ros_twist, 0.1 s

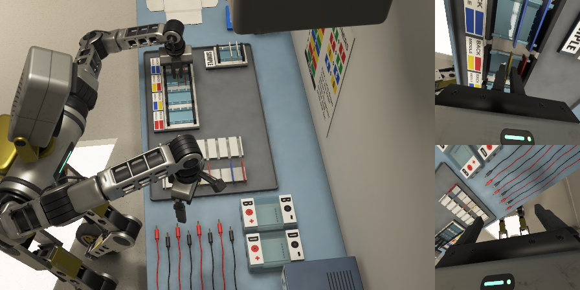R 490 -44 332, 0 0 -100, 0 -100 0, 110. L 236 556 58, 0 0 -100, 92 39 0, 12. Base. Camera 748 -671 1559, -16 54 -83, 96 29 0

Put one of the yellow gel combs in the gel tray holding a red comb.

right_twist: {linear: {x: 0.000, y: 0.000, z: 0.000}, angular: {x: 0.00, y: 0.00, z: 0.00}}
right_gripper: {position: 0.110}
left_twist: {linear: {x: 0.000, y: 0.000, z: 0.020}, angular: {x: 0.00, y: 0.00, z: 0.00}}
left_gripper: {position: 0.017}
cmd_vel: {linear: {x: 0.000, y: 0.000}, angular: {z: 0.00}}
